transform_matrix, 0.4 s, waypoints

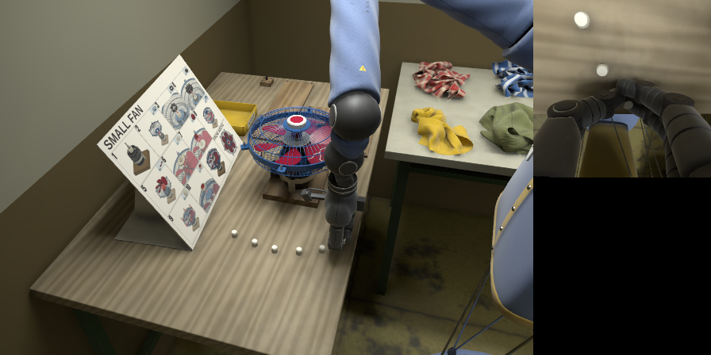R 488 65 12, 1 -10 -99, 12 -99 10, 0, tips 0 -7 175, 15 2 175, -15 20 178. Base. Camera 316 779 782, 34 -70 -62, -91 -41 -4
matrix: 0.993 0.115 0.012 0.488 0.116 -0.988 -0.101 0.065 0.000 0.102 -0.995 0.012; gripper: 0.000; thumb: 0.000 -0.007 0.175; index: 0.015 0.002 0.175; middle: -0.015 0.020 0.178
base: 0.000 0.000 0.000

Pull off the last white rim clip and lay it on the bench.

matrix: 0.993 0.115 0.011 0.488 0.116 -0.988 -0.102 0.065 0.000 0.102 -0.995 0.011; gripper: 0.006; thumb: 0.000 -0.015 0.175; index: 0.015 0.010 0.175; middle: -0.015 0.026 0.178
